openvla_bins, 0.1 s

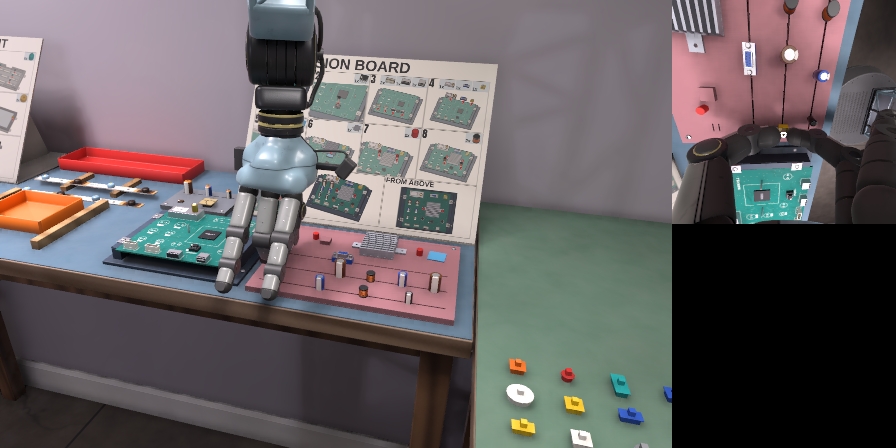R -81 45 732, -5 94 34, -24 32 -92, 6, tips 0 -16 158, 30 120 162, 0 13 160, -30 118 163. Camera 379, 2 -90 -43

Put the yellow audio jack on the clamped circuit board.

127 121 128 128 128 128 8 128 128 128 128 128 128 128 128 128 128 128 128
